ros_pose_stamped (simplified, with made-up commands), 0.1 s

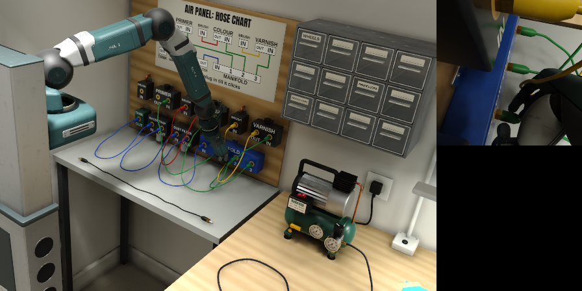R 635 -212 77, 52 43 -74, -16 -80 -58, 10, tips 18 29 108, 18 65 107, 7 43 74. Camera -747 -1068 897, 77 47 -43, 56 -82 10
pose: {position: {x: 0.6350, y: -0.2125, z: 0.0773}, orientation: {x: -0.919, y: 0.159, z: -0.235, w: 0.275}}
gripper: {position: 0.0101}
thumb: {thumb_x: 0.0177, thumb_y: 0.0289, thumb_z: 0.1079}
index: {index_x: 0.0175, index_y: 0.0646, index_z: 0.1074}
middle: {middle_x: 0.0067, middle_y: 0.0433, middle_z: 0.0736}

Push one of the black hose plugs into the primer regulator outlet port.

pose: {position: {x: 0.6343, y: -0.2131, z: 0.0772}, orientation: {x: -0.918, y: 0.159, z: -0.235, w: 0.276}}
gripper: {position: 0.0095}
thumb: {thumb_x: 0.0178, thumb_y: 0.0292, thumb_z: 0.1064}
index: {index_x: 0.0175, index_y: 0.0641, index_z: 0.1075}
middle: {middle_x: 0.0067, middle_y: 0.0436, middle_z: 0.0740}
